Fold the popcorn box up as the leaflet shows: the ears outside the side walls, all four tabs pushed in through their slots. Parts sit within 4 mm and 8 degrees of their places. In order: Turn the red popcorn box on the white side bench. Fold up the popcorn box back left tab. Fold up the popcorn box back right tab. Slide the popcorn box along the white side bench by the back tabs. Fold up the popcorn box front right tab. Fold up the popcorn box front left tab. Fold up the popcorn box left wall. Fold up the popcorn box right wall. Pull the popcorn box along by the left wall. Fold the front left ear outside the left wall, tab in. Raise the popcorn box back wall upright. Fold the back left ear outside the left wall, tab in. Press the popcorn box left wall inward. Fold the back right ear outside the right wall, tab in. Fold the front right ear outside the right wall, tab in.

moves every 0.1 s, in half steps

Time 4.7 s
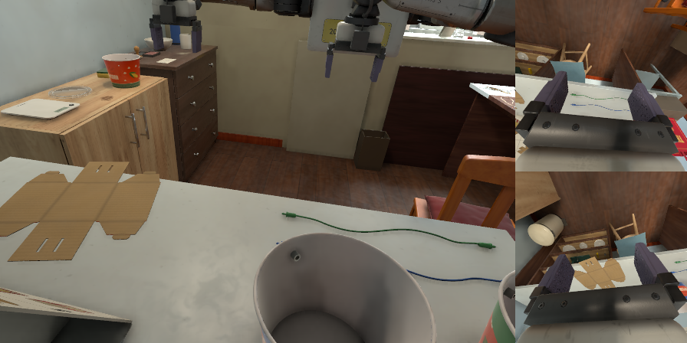C532 R447536455500600500598500481094e430502534 L554542424500600500598500481094e635507418

R500500500500500500460 L500500500500500500460
R523506483500498500460 L510504488500500500460
R557514456500496500460 L524510467500500500460
R580520438500494500500 L536514452500500498460
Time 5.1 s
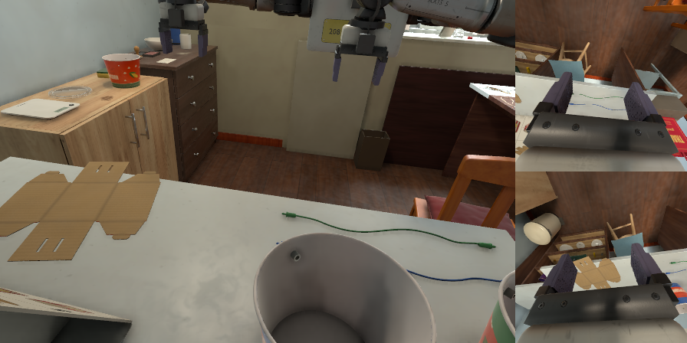C532 R455538449500600500599500483080e430502528 L558543420500600500598500481076e638508418

R587520432500492500460 L538514452500500498460
R585520435500492500468 L534514455500500500460
R584520437500494500500 L532514453500500500460
R584522437500494498500e525502410 L534514453500500500460
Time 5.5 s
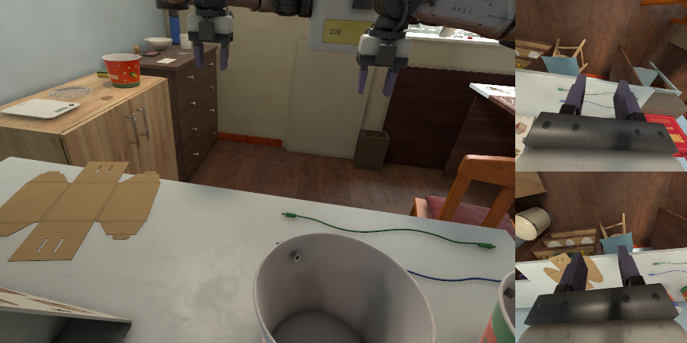C532 R474543435500600501599500489044e433504508 L565546409501600500598499481040e645509418

R583522435500494498500e532500410 L536514452500500500460
R583520435498494500500 L536514452500500498464
R584520437498492500500 L536514454
R584520437500492500500 L534514455
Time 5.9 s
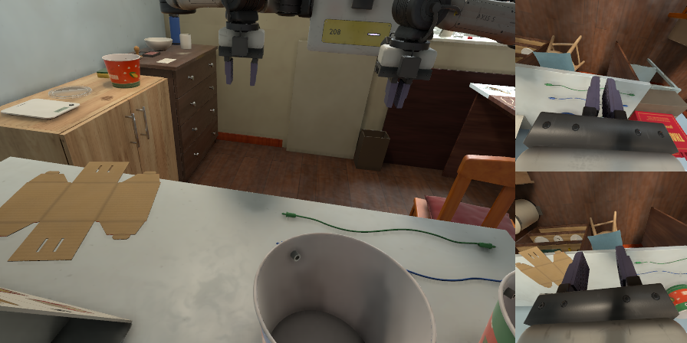C532 R493548420500600500600500494043e442505488 L573549399502600500598499481004e651510419

R585520435500494500500 L534514453
R583520435500494500500 L534514453
R584520437500492500500e565508424 L536514452
R584522437498492498500e570504428 L536514454
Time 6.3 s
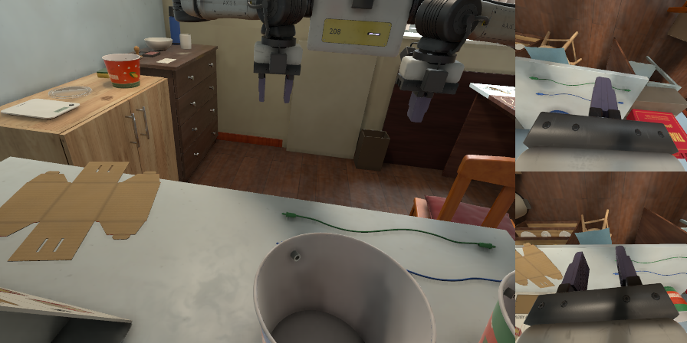C532 R509551408500600501600500499043e456508469 L580552390502600500598498481000e655512420

R583520435498494498500 L534514455498500498500
R583520435500494500500 L534514453
R583520435500492500500 L536514452
R584522437498492500500 L536514454
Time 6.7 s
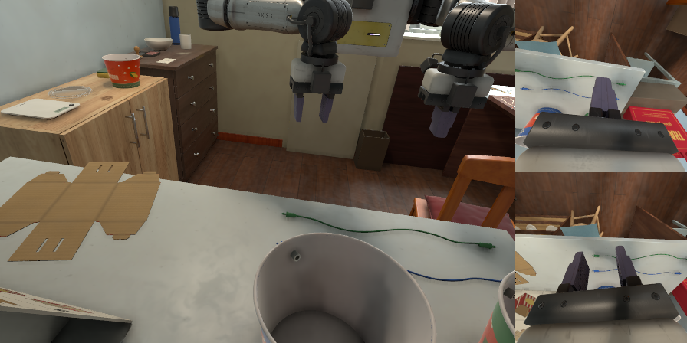C532 R528556394500600501600500504043e474510454 L588555379502600500598498481000e657513420

R584520437498494500500 L534514455e506494501
R560514454498496500500 L524510467e502496500
R526506479 L511504484
hold
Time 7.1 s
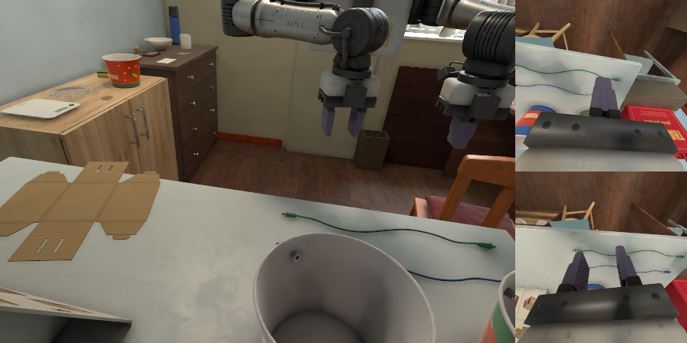C532 R541559384500600500600500507043e489511447 L593557372502600500598498481000e658512421

hold
hold
hold
B500499500
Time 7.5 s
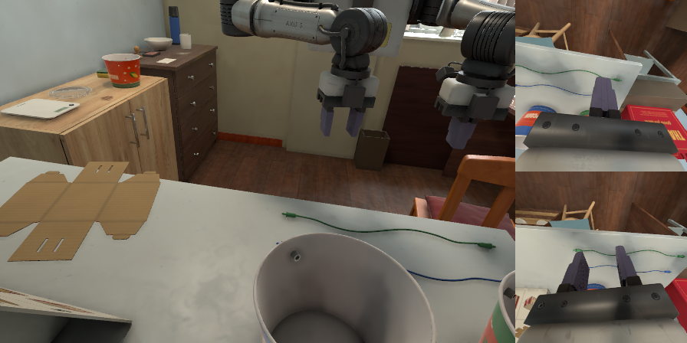C532 R541559384500600500600500507043e489511447 L593557372502600499598498481000e658513421

B500494500
B500486500
B500476500
B500467500
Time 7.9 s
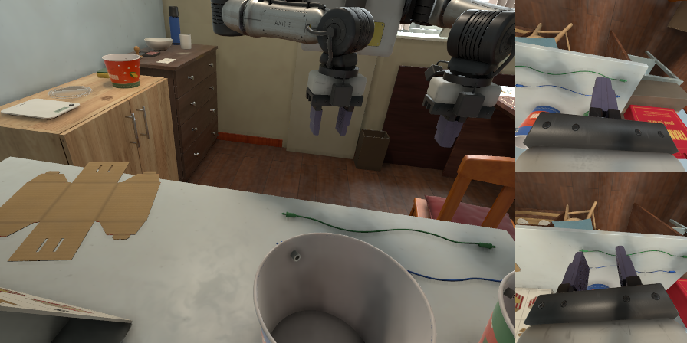C532 R534559386500600500600500507043e483511448 L586557374502600499598498481000e653513422

B500459500
B500451500
B500445500
B500440500
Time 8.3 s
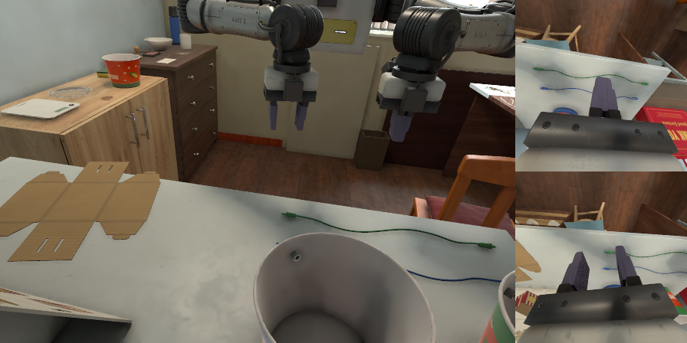C532 R515559389500600500600500507043e463511452 L567557377502600499598498481000e632513426

B500436500
B500434500
B500433500
B500433500
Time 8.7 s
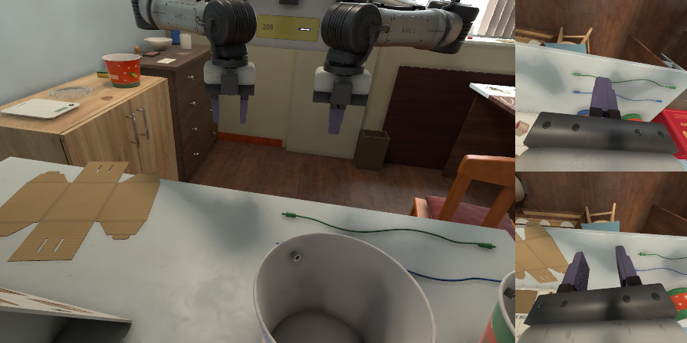C532 R486559395500600500600500507043e434511458 L538557383502600499598498481000e603513431

B500434500
B500437500
B500442500
B500447500
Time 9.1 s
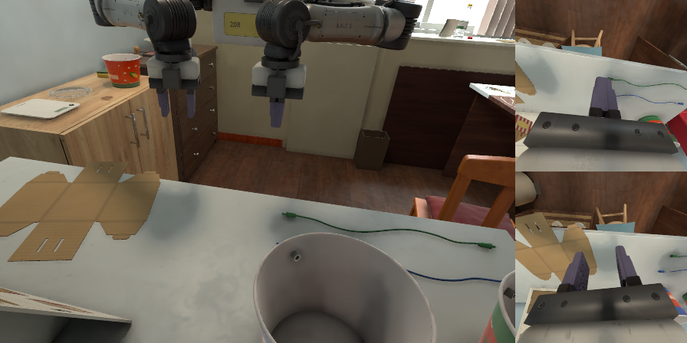C532 R455559401500600500600500507043e406511463 L508557389502600499598498481000e576513436

B500454500
B500462500
B500470500
B500478500
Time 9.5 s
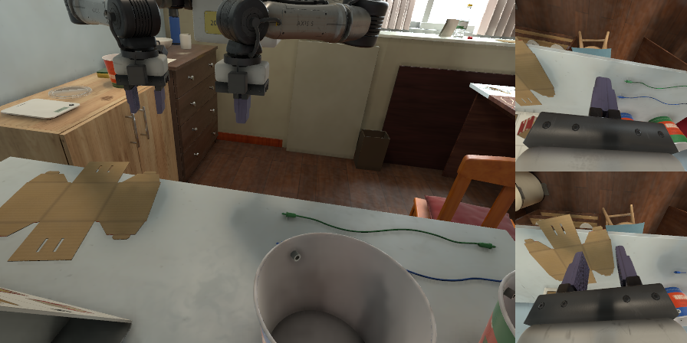C532 R441559403500600500600500507043e389511466 L493558392502600499598498481000e559513440

B500488500
hold
hold
hold
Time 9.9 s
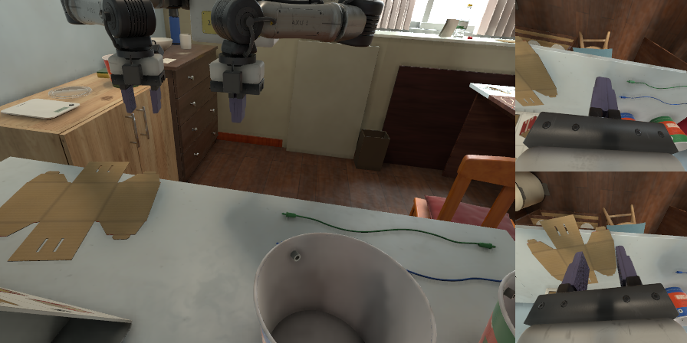C532 R439559404500600500600500507043e386511467 L491557392503600499598497481000e556513440

hold
hold
hold
hold
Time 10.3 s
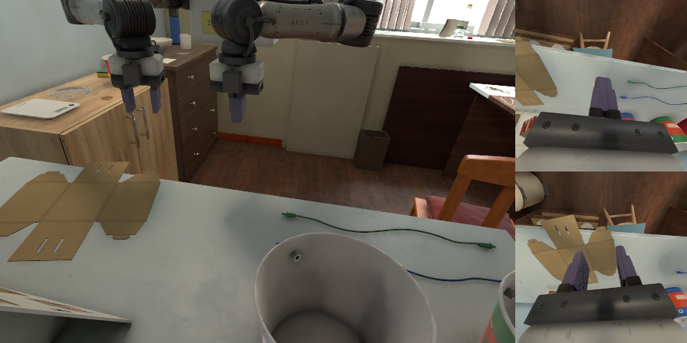C532 R438559404500600500600500507043e386511467 L491557392502600499598498481000e556513440

hold
hold
R500502500 L500502500
R500512500e500512500 L500510500e500510500
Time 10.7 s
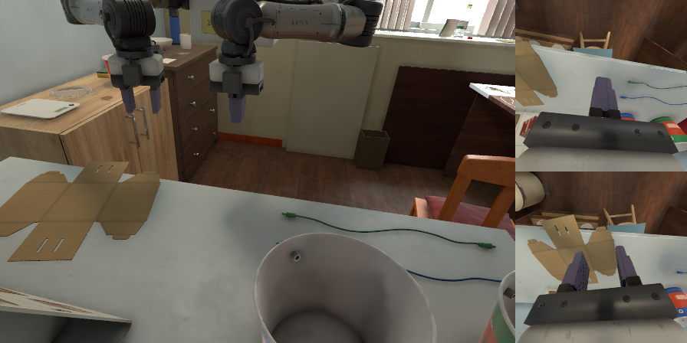C532 R438560404500600500600500507043e386511467 L490558392502600499598498481000e556513440

R500526500e500526500 L500524500e500526500
R500538502e500538500 L500540500e500538500
R500546502e500544500 L500550502e500544500
R500550500e500546500 L500550500e500546500
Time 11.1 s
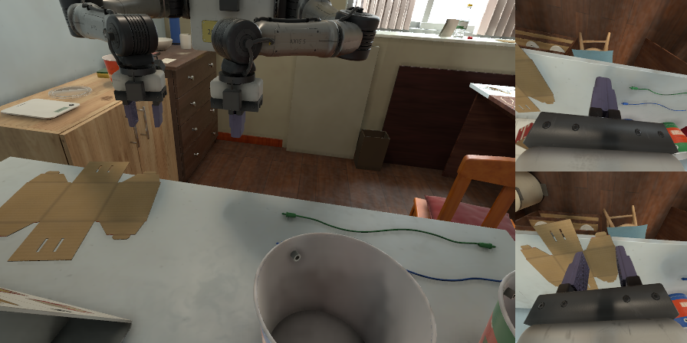C532 R438569404500600500600500507043e386519467 L490567392502600500598498481000e556520440

R500548498e500546500 L500546500e500546500
R500546500e500544500 L500544500e500546500
R500542500e500542500 L500542500e500544500
R500540500e500542500 L500542500e500542500
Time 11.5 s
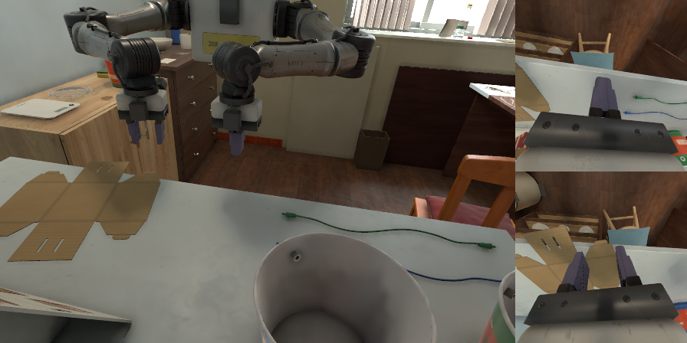C532 R438579404500600500600500507043e386529467 L490577392502600500598498481000e556530440

R500540500e500542500 L500540500e500540500
R500540500e500540500 L500538500e500538500
R500538500e500538500 L500538500e500538500
R500534500e500536500 L500536500e500538500
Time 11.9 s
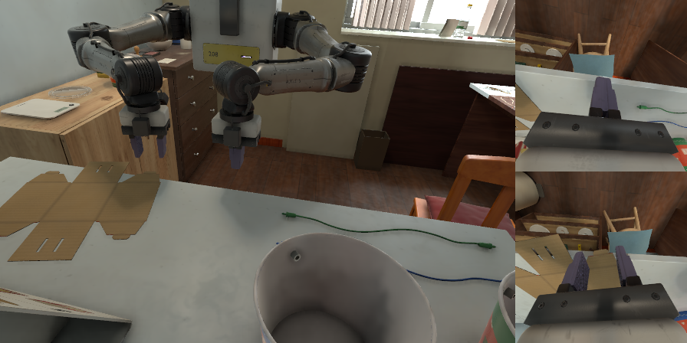C532 R438588404500600500600500507043e386538467 L490586392502600499598498481000e556539440

R500526500e500530500 L500528500e500532498
R500512500e500518500 Le500520498
hold
hold
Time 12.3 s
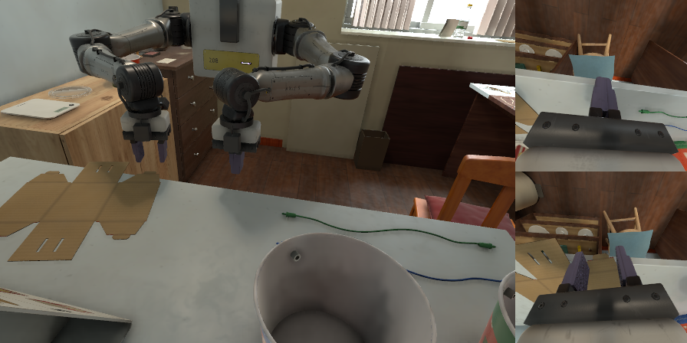C532 R438590404500600500600500507043e386542467 L490588392502600499598498481000e556544440

hold
hold
R498520500 L500502500
R494538499
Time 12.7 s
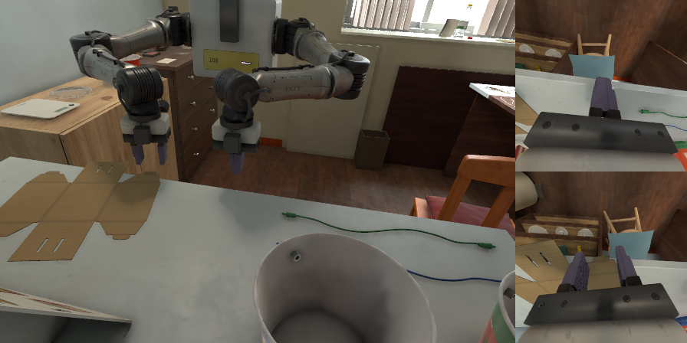C532 R438593404500600500600500507043e386543467 L490588392502600499598498481000e556544440

R496538499
R500526498
R501516496
R500506492
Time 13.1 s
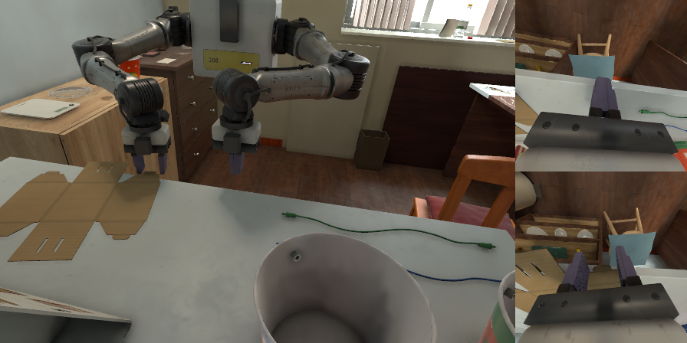C532 R438598403500600500600500507043e387547467 L490588392502600499598498481000e556544440

hold
R500500498
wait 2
R500500500500500500480
hold
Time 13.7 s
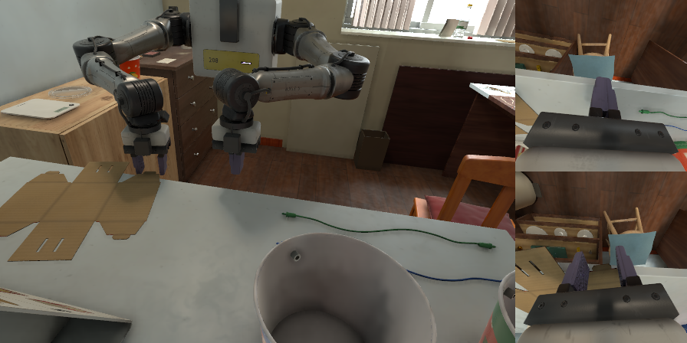C532 R438598403500600500600500507043e387547467 L490588392502600499598498481000e556544440

hold
hold
hold
hold
hold
R500500500500500500494
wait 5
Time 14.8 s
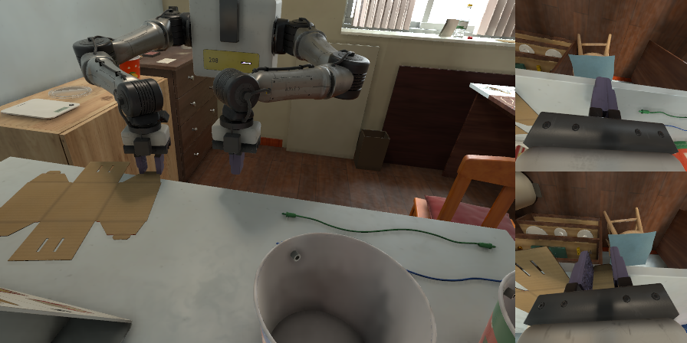C532 R438598403500600500600500507029e387547467 L490588392502600499598498481000e556544440

R498496502500494500500
R495492507500488500500
R490490510500480500500
R489494514500470500500 L498502498
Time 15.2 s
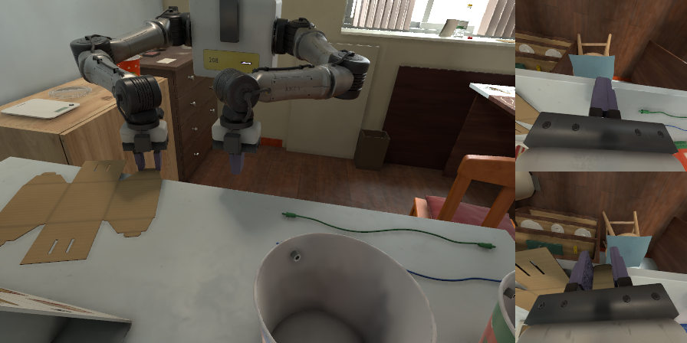C532 R436596404500600500598500519029e385546467 L490588392502600499598498481000e556544440

R486498513500466500500 L497502496
R482500512500464500500 L497502496
R481500508502464500500e483494507 L495502495
R480500504500464500500e483490507 L493502493
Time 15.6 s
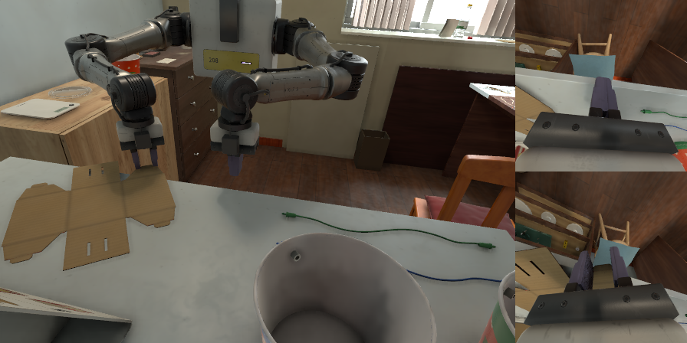C532 R432596406500600500589500545029e381545469 L489589391502600500598498481000e554544440

R478500500500464500500 L494502491
R479500498500464500500 L494504491
R478500494500464500500 L492504489
R477500488500462500500 L490504488
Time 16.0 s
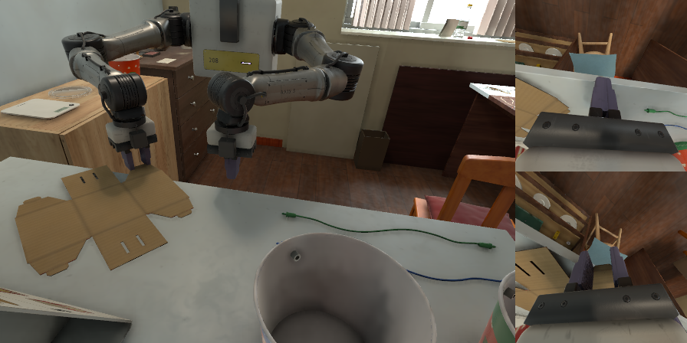C532 R428596406500600500575500566029e378545470 L488590389502600500598498481000e552544439

R477500484500464500500 L488504488
R478500482500464500500 L489506486
R480500479500464500500 L489508484
R481500475498464500500 L487506484
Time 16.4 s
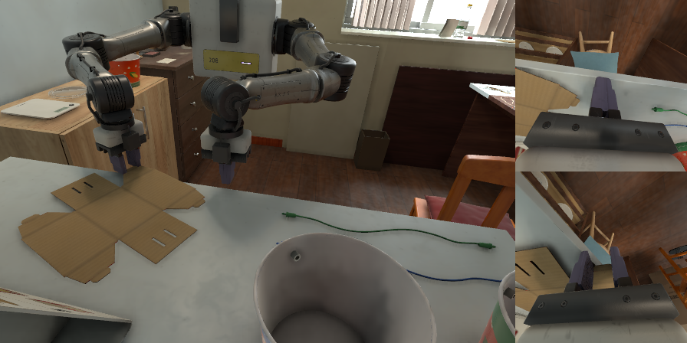C532 R423596401500600500551500586029e379545470 L485591385502600500598498481000e547545439

R482498471498464500500 L484506483
R484498468500464502500 L484506481
R486500468500466502500 L486508482
R488500470498472500500 L487506484
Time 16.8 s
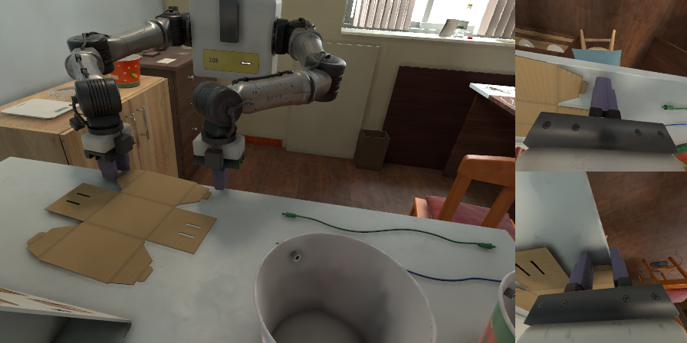C532 R419596394500600500527500596029e383544468 L482593381502600500598498481000e541545438

R492502479498480500500 L490504488
R496504489500488500500 L493502493
R499504494 L497502496
hold
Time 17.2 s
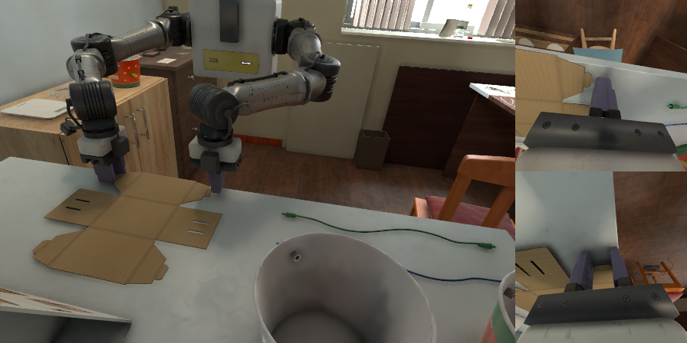C532 R418597392500600500519500598029e386545467 L481593380502600500598498481000e537545438

hold
hold
R498500500500500500512
hold
hold
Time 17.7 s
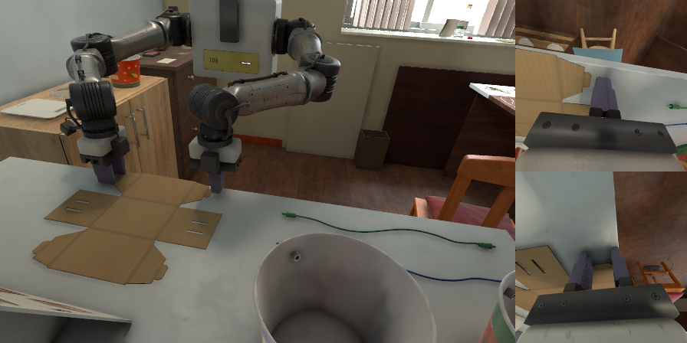C532 R418597392500600500519500598035e386545467 L481593380502600499598498481000e537545438

hold
R500496500
R498482498
R497470496e498480500
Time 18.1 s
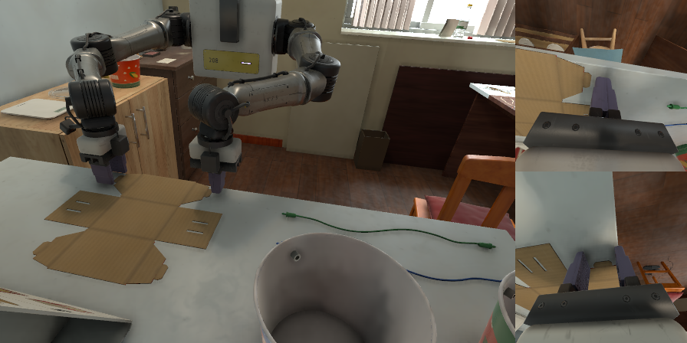C532 R418595392500600500519500598041e386544467 L481593380502600499598498481000e537545438

R498478498e498480498
hold
hold
hold
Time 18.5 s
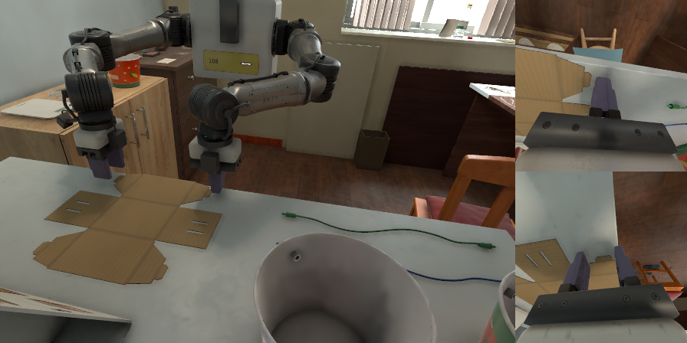C532 R418592392500600500519500598041e386541467 L481593380502600499598498481000e537546438

R500500498500526500460
R498500498498556500500
R498500500498580502500
R498502502500594502500
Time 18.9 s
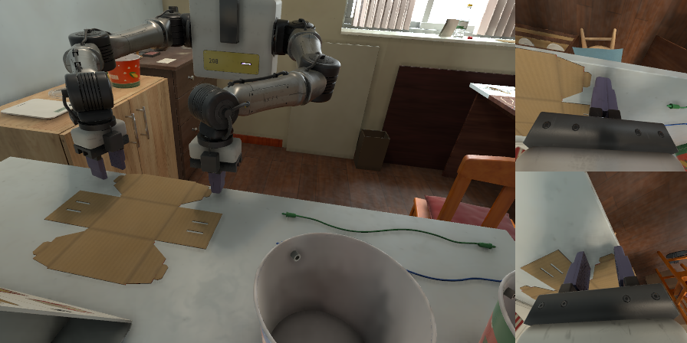C532 R417592392499600499554501584035e386542467 L481593380502600499598498481000e537546438

R500502500500600500500e502496500
R498502500498602500500
R496500501498598502500
R496500501500594502500
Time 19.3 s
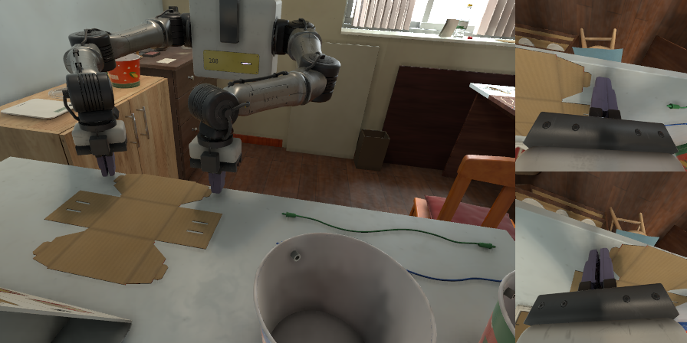C532 R417593392498600500597502524000e386542467 L481593380502600499598498481000e537545438

R500500500500576500500
R500500500498554500500
R498500500500530500500
hold
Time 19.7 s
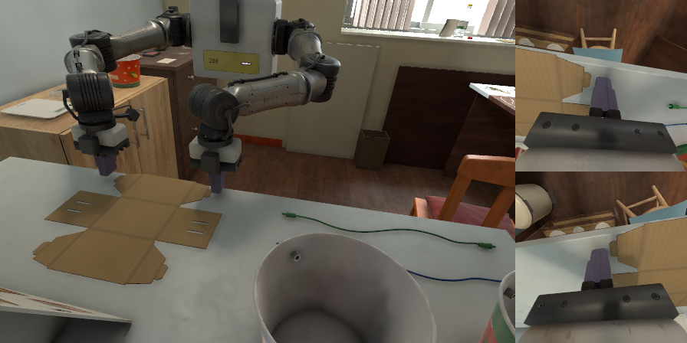C532 R417593392498600500598503481000e386543467 L481593380502600499598498481000e537545438

R500502500500500500500
hold
R500502502
R501510504 L502510500
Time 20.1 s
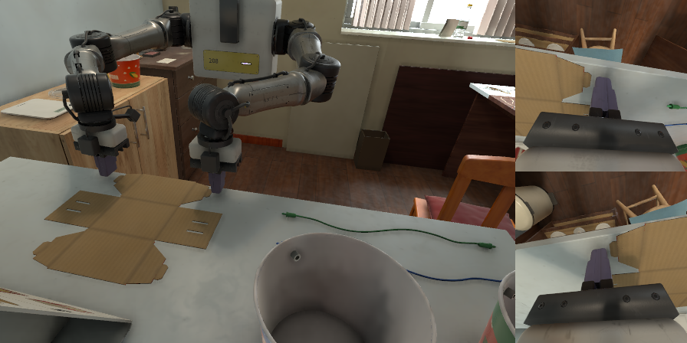C532 R417593392498600500598503481000e386543467 L481593380502600499598498481000e537545438

R501520506 L502520498500502500500
R501524506 L502522500
R500518502 L500516500e496502499
R500508498 Le498496498
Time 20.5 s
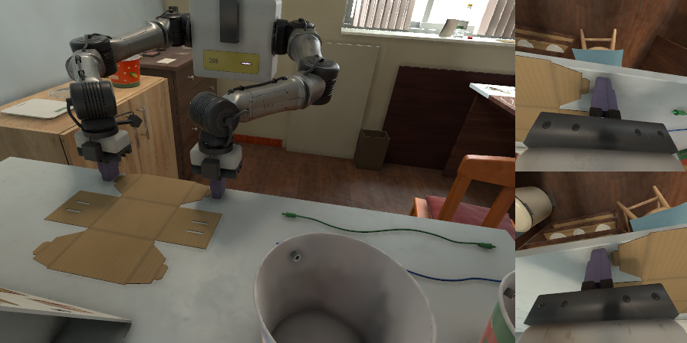C532 R417597393498600500598502481000e385545467 L481597380502600500598498480000e537547438

L500504498
hold
hold
R506504497 L496502499
R509502496 L492500500
